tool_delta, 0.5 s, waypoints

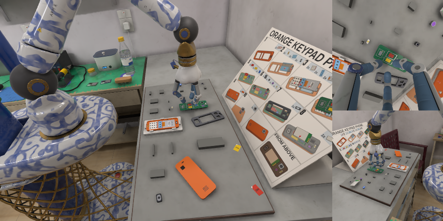R 43 390 536, 1 100 0, 100 -1 4, 27, tips 0 -22 146, 19 11 146, -19 11 146. Base. Camera 453, -8 63 77, 99 12 0

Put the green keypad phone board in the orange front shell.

R509509521500501498503t500498501i502501501m499501501 B500500500
